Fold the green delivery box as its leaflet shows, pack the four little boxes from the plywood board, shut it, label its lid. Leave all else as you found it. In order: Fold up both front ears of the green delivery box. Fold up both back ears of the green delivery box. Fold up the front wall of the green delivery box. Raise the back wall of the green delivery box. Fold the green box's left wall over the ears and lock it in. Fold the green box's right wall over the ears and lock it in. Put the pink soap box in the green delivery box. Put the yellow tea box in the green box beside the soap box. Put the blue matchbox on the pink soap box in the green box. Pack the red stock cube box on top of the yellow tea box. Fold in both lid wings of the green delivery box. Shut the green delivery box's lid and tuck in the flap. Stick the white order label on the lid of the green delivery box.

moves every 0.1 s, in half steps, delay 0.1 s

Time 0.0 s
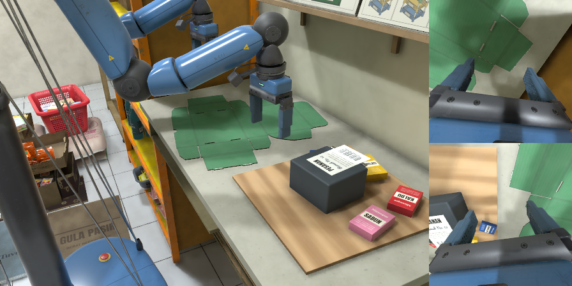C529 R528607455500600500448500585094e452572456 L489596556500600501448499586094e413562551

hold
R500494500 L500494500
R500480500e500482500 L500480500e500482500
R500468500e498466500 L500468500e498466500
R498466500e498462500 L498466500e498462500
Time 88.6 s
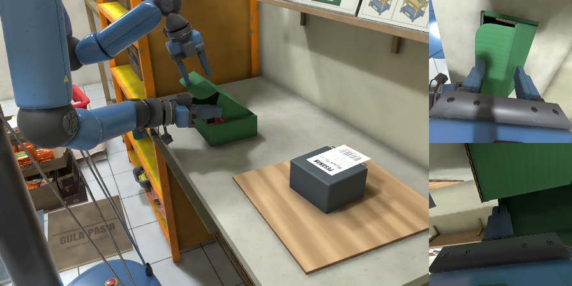C529 R499609491593518533467497594002e424568400 L485597519525596510591473532055e395569515

L494496501
L488476498501498494500
L490462498502498486500
L494466501502500486500
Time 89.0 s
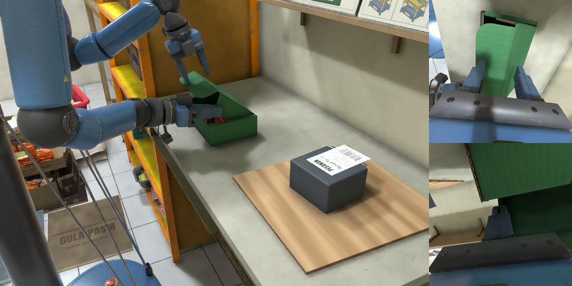C529 R499609491593519533467497594002e424568400 L483592519530595511589468532055e393570515

L498482502
hold
L500500500
hold
hold
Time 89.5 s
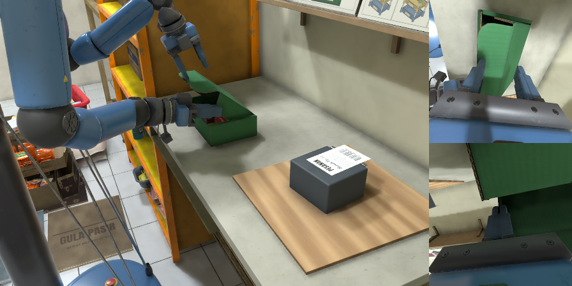C529 R499609491592519533467498594002e424568400 L483590519532594512588466532056e392570515

R500500500
R498500500500500500524
hold
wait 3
R500500500
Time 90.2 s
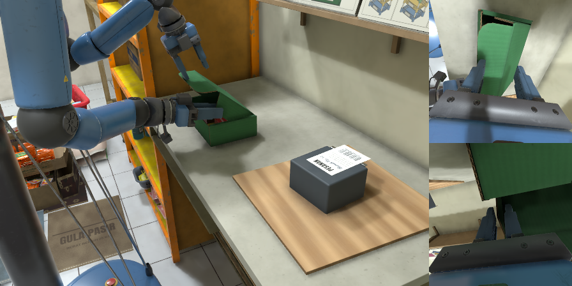C529 R499609491593519533467498594026e424568400 L483590519532594512588466532056e392570515

hold
hold
R485496493
R458492485
R459490467494504501500
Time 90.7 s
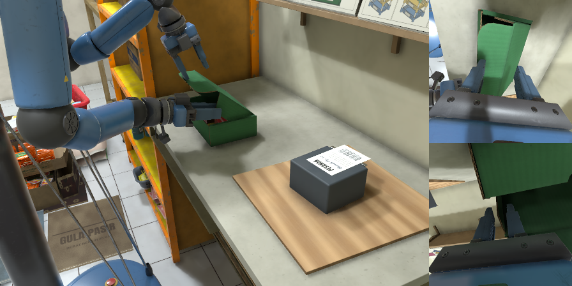C529 R494609489593519533467498594026e426568397 L483590519532594511588466532056e392570515

R493490444481510505500
R516494440465516512500
R518500452454520521500
R516504468447520525500
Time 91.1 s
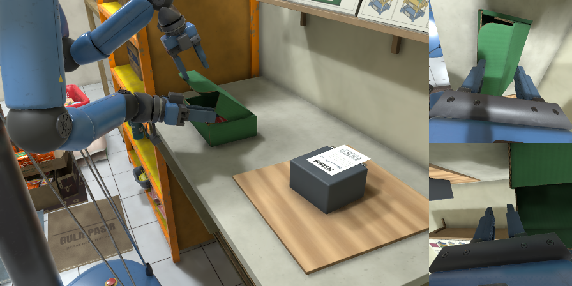C529 R495607478593534516477518596026e424566393 L483590519533594512588465532056e392570515

R515506474446514531500
R516504478449508538500
R519504483452502545500
R520506489457494548540
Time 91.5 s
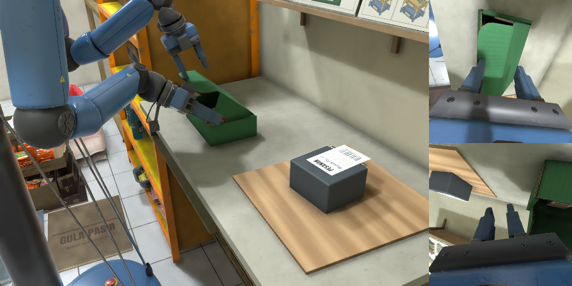C529 R499609473580560492473547584026e423569403 L483590519533594511588466532056e392570515

R519506495463486551540
R519504497467478551540
R518502499475470553540
R518504503483466552536
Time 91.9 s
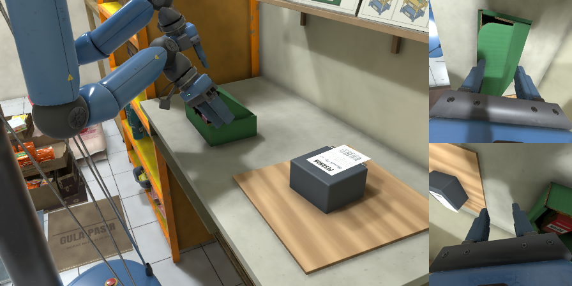C529 R503610472553583485441549565059e426571416 L483590519533594511588466532056e392570515

R517504509490460549500
R514506513496456546500
R511506518505452543500
R506508523512448539500
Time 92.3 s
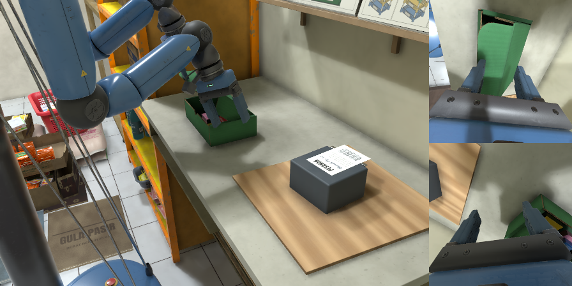C529 R506611475523597495411523538080e434571425 L483590519532594511588466532056e392570515

R503508529517446531500
R499508530522446526500
R497508530525446520500
R495508530530446513500
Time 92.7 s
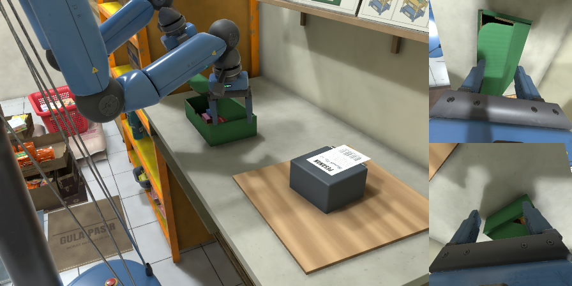C529 R507613481500599516400500500080e441570428 L483590519532594511588466532056e392570515

R495510528533446510500
R496516526530454505500
R498526524520472501500
R497530518508488499500
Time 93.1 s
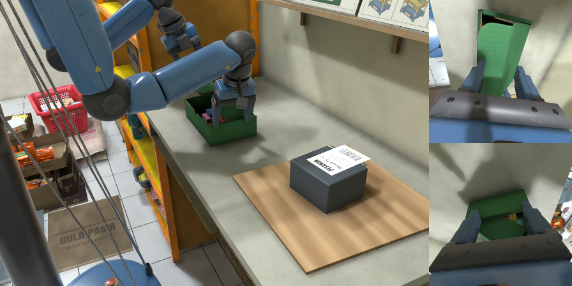C529 R506617487487593534406499467080e443570429 L483590519532594512588466532056e392570515

R499526508502496498500
R500520500
R500522500
hold
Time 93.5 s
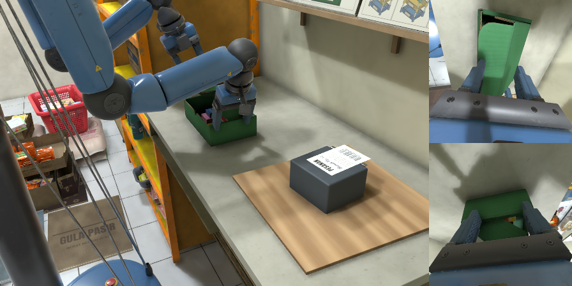C529 R506619488486592536406500465080e444570429 L482590518533594512588465532055e392570515

hold
L520498465494500499500
L539496427487502496500
R500524500 L545494414485504495500
